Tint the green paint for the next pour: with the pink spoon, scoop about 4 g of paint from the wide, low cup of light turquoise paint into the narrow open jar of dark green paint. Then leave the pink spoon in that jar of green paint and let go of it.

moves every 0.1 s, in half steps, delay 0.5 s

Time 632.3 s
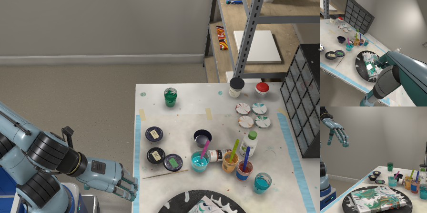C551 R466736359500600500600500502114t518487647i525624648m505625649r485625645l467623622e347689417

hold
Rm500498500
Ri497500500m500477498r500488501l500497501
Ri495500500m500448482r500451492l502474508
Ri494500499m502435454r502430465l507437495
Rm503452449r503439437l509428462
Rm502479463r503471444l505454445
Ri499504499m501495485l502486455
Rm500498492l500500480
Ri499500500m500500494r500500497l501500494
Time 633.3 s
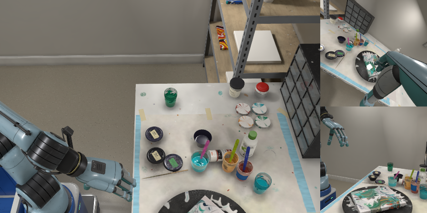C551 R466736360500600500600500502099t518487647i521623648m504586640r485593643l468607628e347689417

R509502509497496501500t500503501i500494501l501500497
R520506523495492502500t500507501i500490501
R540512545489486504500t500510501i500490500
R557518564484480505500t500511500i500490499
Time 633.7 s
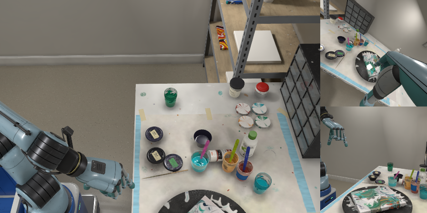C551 R466736360500600500600500502081t518487647i519620649m507552594r488548581l474546578e347689417

R570522580481476506500t500511500i500490500
R579526589479472507500t500511500i500490500
R582526595477470506500t500511500i500489500
R589530600476468508500t500511500i500489500
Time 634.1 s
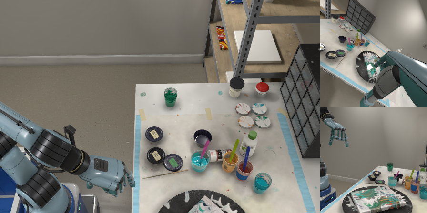C551 R468736362499600498600501505073t518492648i518614649m507552588r488548578l475546571e347688415

R589532603476466508500t500511500i500489500
R591532604476466508500t500510500i500489500
R589532603476466508500t500510500i500489500
R589534603476466508500t500510500i500489500
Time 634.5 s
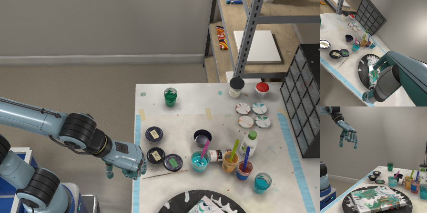C551 R480740375495599485598507518053t518506648i518602649m507552588r488548578l475546571e346686400

R589536603476466508500t500510500i500489500
R590538601476466508500t500510500i500495500
R589538600476468508500t500506500
R589540598476468508500t501511498i501488497m500500499r500500499l500500499
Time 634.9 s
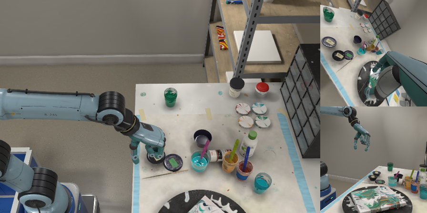C551 R495745391495595469592517536033t518519648i518588649m507552588r488548578l475546571e361681387

R589540598476468508500t500501500i500498500m500500501r500501500l501500500
R588542598476466508500t499502500m500500501l501500500
R588544598476466508500t500509498i501493498m500500499r500500499l500500499
R587548595474466507500t502525492i504477491m500500496r500500496l500500497
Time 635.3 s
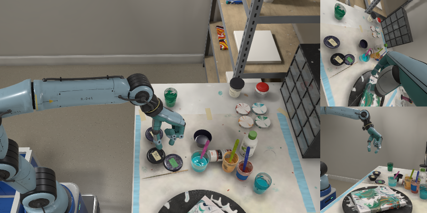C551 R511751409497589454582529550016t518530648i518578649m507552588r488548578l475546571e383678387

R586552592474466507500t500502500i499499500m500500499r500500501l500500501
R586558588474466507500t499491502i497512503m500500501r500500502l500500501
R584562582476468508500i497514504
R580574569479472507500m500500501
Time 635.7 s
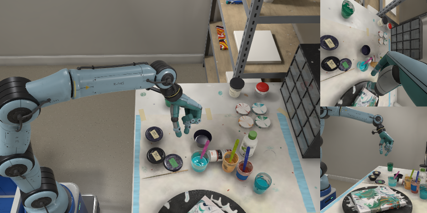C551 R525756423502581442571540558010t518535648i519574649m507552589r488548578l475546571e405680395

R568578552484478505500t500498501
R545568527489486504500
R523550507
R506526496
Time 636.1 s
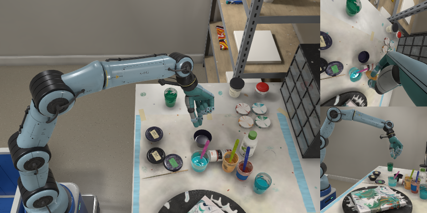C551 R542766441512570430554554564004t518539647i519571648m507552588r488548578l474546571e426686408

hold
R499502497
hold
hold
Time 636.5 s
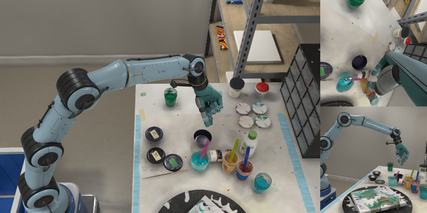C551 R553778449518564425544563564010t518535648i518575649m507552588r488548579l474546571e441695418

R497510492
R493522483501498498500
R490538470
R488546461
R490548457500498500500
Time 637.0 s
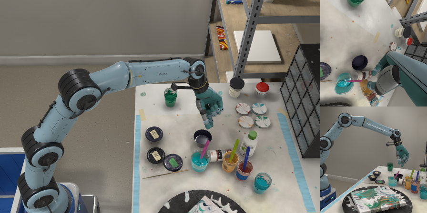C551 R554781448519564425544563565010t518535648i518575649m507552588r488548579l474546571e442695419

R493546456
R495538462
R496530469
R497520479
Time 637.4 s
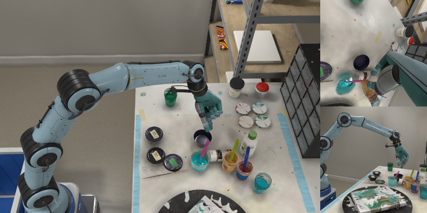C551 R553784446520564426543562565010t518536648i518575649m507552588r488548579l474546571e441695417

R498514486
hold
hold
hold
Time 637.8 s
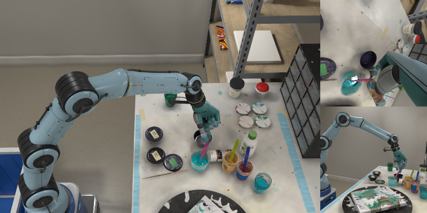C551 R552791440521564426543562565010t518536648i518575649m507552588r488548579l474546571e440695415

Rt500505500i500497500
Rt500507500i500496501
Ri500496500
Rt500506500i501495500
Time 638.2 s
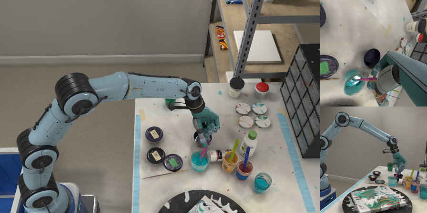C551 R551795436521564426543562565010t518536648i518575649m507552588r488548579l474546571e440695414

Rt500505500i501493500
Rt500505500i501495500
Rt500505500i500494500
Rt500502499
Rt501504498i501495498m500500499r500500499l501500499
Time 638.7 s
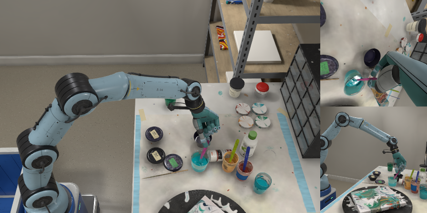C551 R551795436521564426543562565003t518541648i518572650m507552588r488548579l474546571e440695414

Rt501508497i501492497m500500496r500500496l501500497
hold
Rm500500496r500500496l501501497
Rm500500496r500500497l501501497
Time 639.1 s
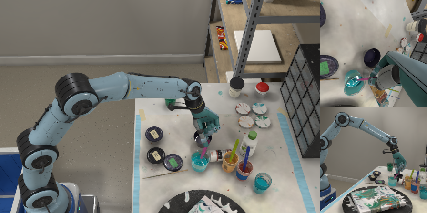C551 R551795436521564426543562565000t518546649i519565650m507552588r488548579l474546571e440695414

Rm500500496r500500497l501501497
R498498499503498499500m500500496r500500497l500500497
R497492501503494499500i501493497m500500496r500501497l500500497
R493490501504486497500
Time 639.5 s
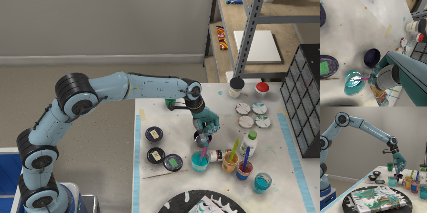C551 R551795436521564426543562565000t518548648i519563649m507552585r488548576l475546568e440695414

R488492501503478499500m500500497r500501497l500501498
R486500502503476499500m500501497l500501498
R487508500502480501500
R485510517477476506500i501493498m500501498r499501498l500501499
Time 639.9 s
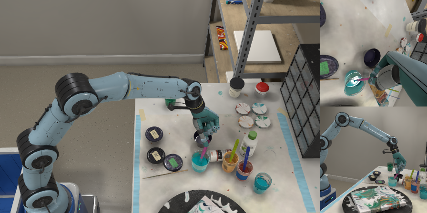C551 R551795436521564426543562565000t518548648i519563649m507552581r488548572l475548565e440694413

R481510547436464517500
R471502566395452521500
R461486565373448517500r500502499
R460468549388454509500
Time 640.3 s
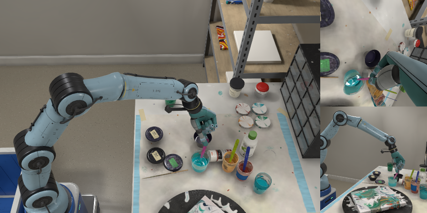C551 R550794436529565430536560571000t518548648i520563649m507552577r489549569l474548562e437692411

R472460533429470503500
R487466518469486500500
R495480506
hold
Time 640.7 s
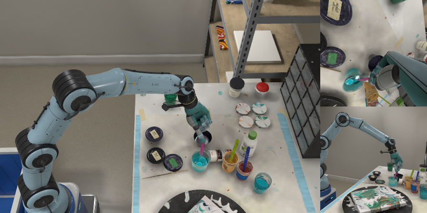C551 R547795441540546421517581556000t518548648i519563649m508553575r488549567l474549561e439696419

hold
hold
hold
R500500500
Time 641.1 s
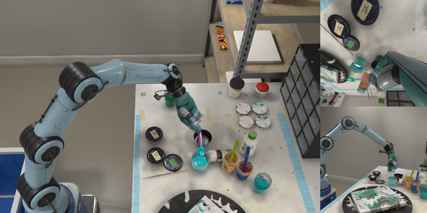C551 R543787448557507418506599512000t518548648i519563649m508553575r488551567l474549561e439700431

hold
hold
hold
R499498502
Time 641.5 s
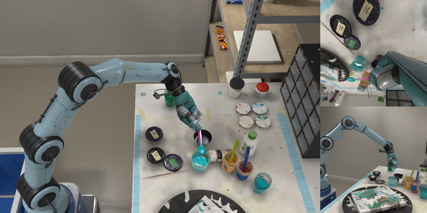C551 R542787448557506418506599511000t518548648i519563649m508553575r488551567l474549561e439700432

R496498509500498500500
R488498519500494500500
R474496538500488500500
R461496556500484500500
